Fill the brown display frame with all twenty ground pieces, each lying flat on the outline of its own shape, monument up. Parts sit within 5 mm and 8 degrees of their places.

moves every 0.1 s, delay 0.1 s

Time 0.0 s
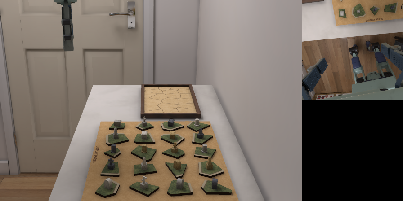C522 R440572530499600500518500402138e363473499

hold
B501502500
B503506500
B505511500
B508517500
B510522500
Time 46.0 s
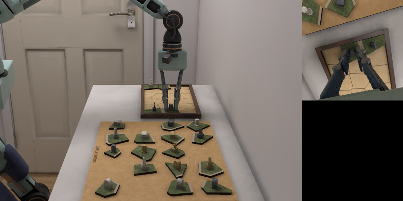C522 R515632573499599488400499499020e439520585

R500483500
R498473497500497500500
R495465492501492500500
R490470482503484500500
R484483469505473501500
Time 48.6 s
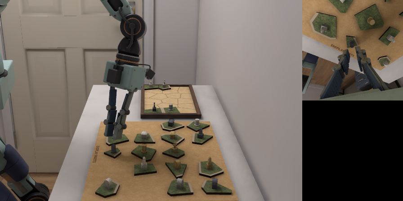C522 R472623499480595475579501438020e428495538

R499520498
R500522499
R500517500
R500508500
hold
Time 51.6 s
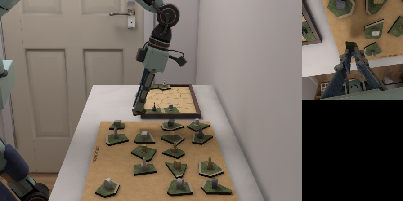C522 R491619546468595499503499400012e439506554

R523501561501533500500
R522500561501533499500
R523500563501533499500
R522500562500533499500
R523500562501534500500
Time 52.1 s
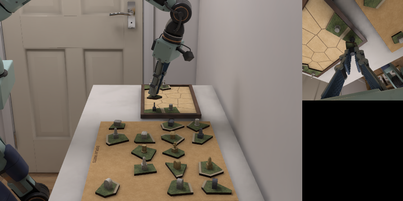C522 R503619580474595516445499417012e443514565

R522500563501534500500
R522500563500533499500
R522500562500533499500
R522500561501533499500
R522500560501532499500
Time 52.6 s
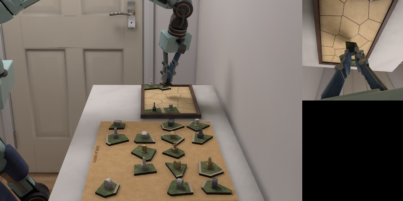C522 R515619614488595528407499464012e443521578

R519501555500529499500
R515508543500523499500
R511516529500516499500
R507522514501508499500
R503523504
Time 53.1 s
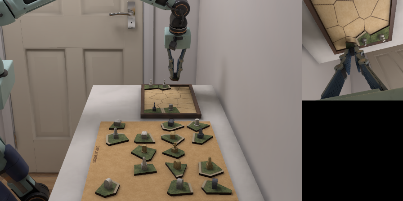C522 R522625634499595530400499499012e443530588

R501514499500501500500
hold
hold
R500500500
R500501500
R500504500
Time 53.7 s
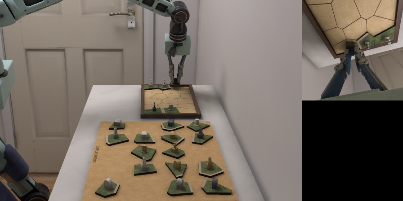C522 R522629634499595530400499500012e443532588

R500506501
R500506501
R499505500
R498503501
R498502502
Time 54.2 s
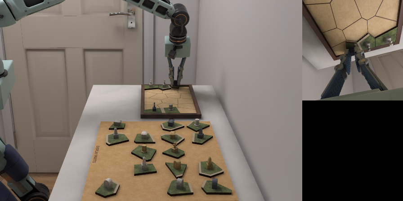C522 R522631634499595530400499500012e444533588

R499502501
R499503501
hold
R500501500
hold
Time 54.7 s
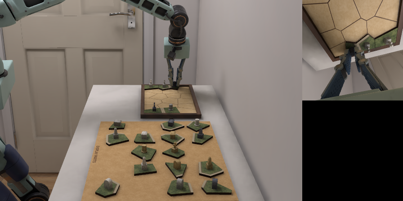C522 R521632635499595530400499500012e444533589

hold
R500500500500500500510
R500500500500500500508
hold
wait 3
R500495500
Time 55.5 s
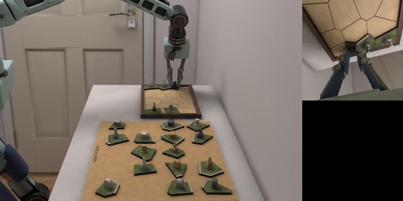C522 R521632635499595530400499500020e444533589

R500486500
R499477495500497500500
R497472485499491500500
R496476472498484500500
R493488458498477499500e503488485
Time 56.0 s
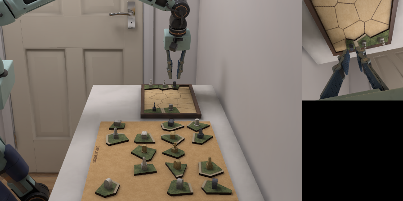C522 R520621628496596529401500487020e443527585

R491497448497471499500
R490499442496467499500
R489500441496466498500
R488501440497466498500
R488500440497466498500
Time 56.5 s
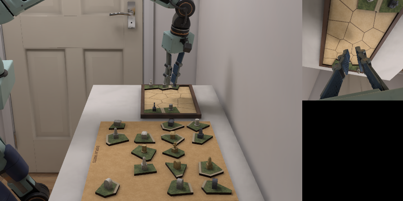C522 R514620598485597517425500434020e444520574

R488500440497465497500
R488500439497465496500
R487500439497465496500
R487500439498465496500
R488500440499466496500
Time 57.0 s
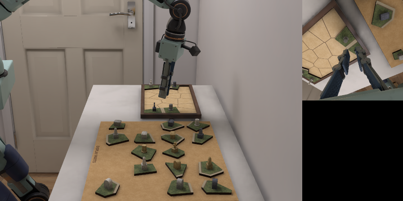C522 R507620565485599504480501402020e440509562

R488500437499465496500
R487499438499465496500
R486499438500465496500
R487500438501465496500
R487500438501466497500
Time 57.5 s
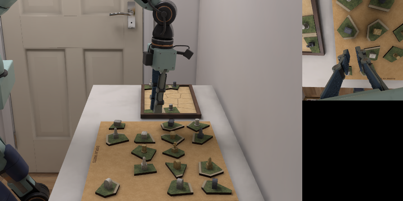C522 R500620532493600498543501410020e434500545

R487499437501466497500
R487500440502467497500
R489502446502470498500
R492505458501476498500
R494509472501484499500
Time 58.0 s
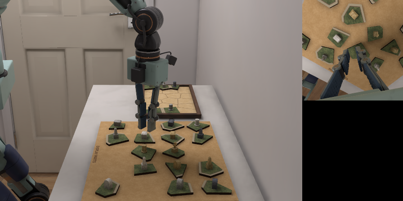C522 R494621504498600499583501444020e429498528

R497509485500491499500
hold
hold
hold
hold
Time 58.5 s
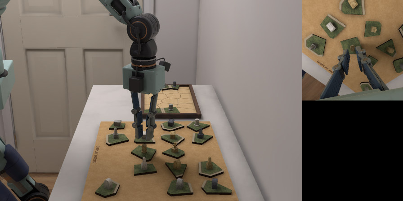C522 R493623498500600499589500454020e428499522

R500509500501500501504
R499519499
R500523499
R500520500
R500512500
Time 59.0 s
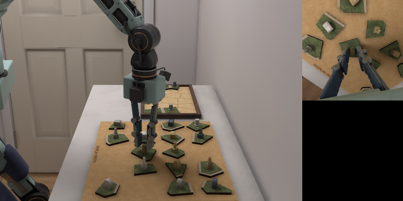C522 R492632498499600500589501454024e432503520

R500504500
hold
hold
R500500500500500500485
hold
hold
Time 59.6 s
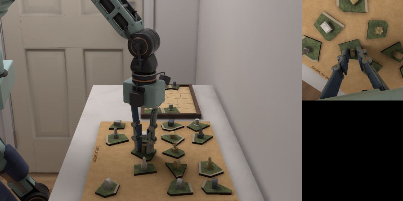C522 R492633498499600500589501454021e432504520

hold
hold
hold
R500500500500500500496
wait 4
R500489501
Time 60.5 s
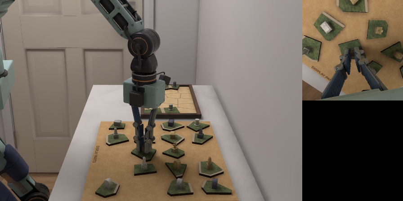C522 R492633498499600500589501454012e432504520

R501478503500502500500
R505469510500510500500
R509469519500519500500
R515479531500530500500
R518493540500539500500
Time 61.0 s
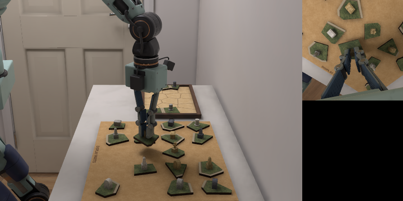C522 R495620504500600500578500437012e429498528

R520501545500544501500e514506537
R521501546500546500500e514508538
R522500547500546500500e512509536
R521500546501546500500e511510534
R521500546501546499500
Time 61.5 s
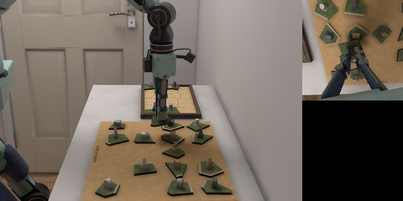C522 R507619528499600500506500400012e436502548

R520501546500546499500
R521500546500546500500
R521500546500546500500
R521500545500546500500
R520501545500545500500
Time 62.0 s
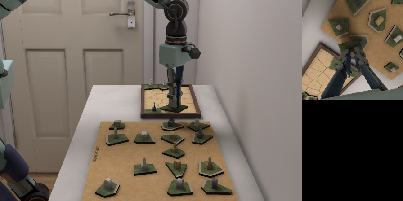C522 R518619553500600499429499430012e441512566

R520501544501544500500
R518502540501540499500
R514508531500531499500
R509516521500522500500
R505522510500512500500
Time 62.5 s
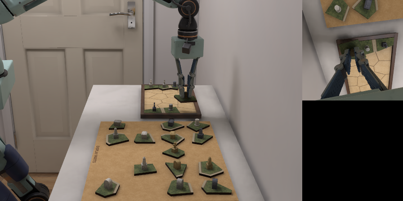C522 R528622573500600499400500492012e445525577

R502522503
R500513501
R500505500
hold
hold
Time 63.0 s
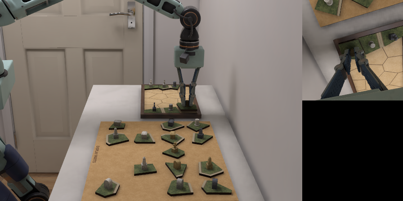C522 R528629575500600499400500499012e447528577

R499503499
R499505500
R500506500
R501505500
R501504499
